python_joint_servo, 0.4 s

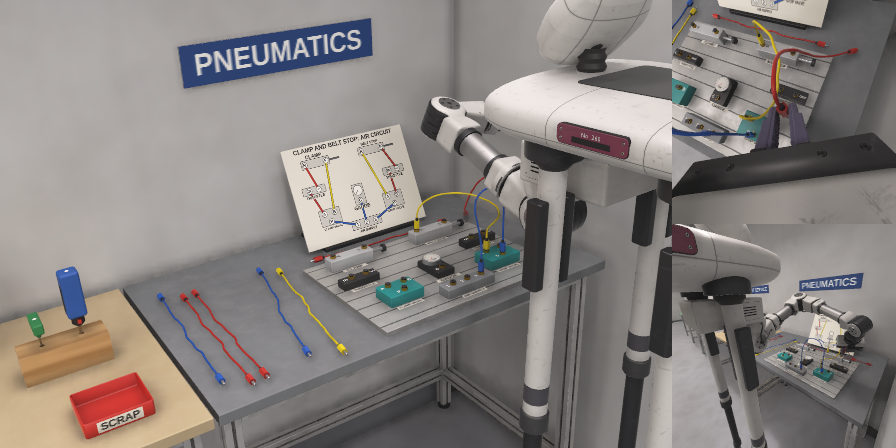R joints -7 112 94 119 98 109 39, 617 -260 195, 56 35 -75, 54 -84 0, 14. Torso joints 678. Base. Camera -708 1072 892, 79 -47 -39, -53 -85 -6
arm.servo_j([-0.122, 1.948, 1.642, 2.079, 1.716, 1.897, 0.688])
arm.gripper.move(0.014)
torso.move(0.678)
base.move(0.000, 0.000, 0.000)

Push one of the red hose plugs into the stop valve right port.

arm.servo_j([-0.024, 1.929, 1.898, 2.060, 1.549, 1.879, 0.218])
arm.gripper.move(0.000)
